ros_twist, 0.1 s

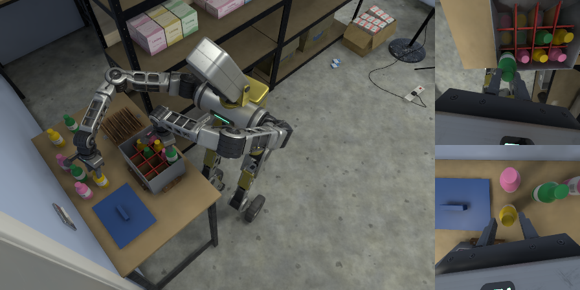R 550 -366 128, 21 0 -98, 2 -100 0, 47. L 305 -133 228, -1 0 -100, -48 -88 1, 25. Base. Camera 714 424 1295, -42 -32 -85, -58 82 -2

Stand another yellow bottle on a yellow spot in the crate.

right_twist: {linear: {x: 0.003, y: 0.002, z: -0.022}, angular: {x: 0.00, y: 0.00, z: 0.00}}
right_gripper: {position: 0.021}
left_twist: {linear: {x: -0.002, y: -0.001, z: -0.159}, angular: {x: 0.00, y: 0.00, z: 0.00}}
left_gripper: {position: 0.020}
cmd_vel: {linear: {x: 0.000, y: 0.000}, angular: {z: 0.00}}
